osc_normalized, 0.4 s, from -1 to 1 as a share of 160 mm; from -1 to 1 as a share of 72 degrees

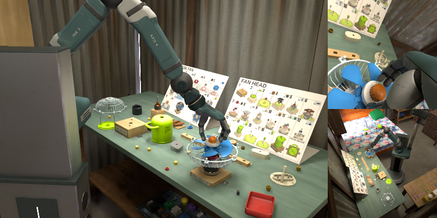R 83 -558 159, -2 -1 -100, 4 -100 1, 45, tips 15 17 124, 21 76 125, 4 76 125. Base. Camera -898 -453 615, 94 7 -33, 7 -100 0

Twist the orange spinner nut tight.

[0.005, 0.011, -0.006, -0.030, 0.175, 0.239, 0.08, 0.000, 0.000, 0.000, 0.000, 0.000, 0.000, 0.000, 0.000, 0.000, 0.000, 0.000, 0.000]
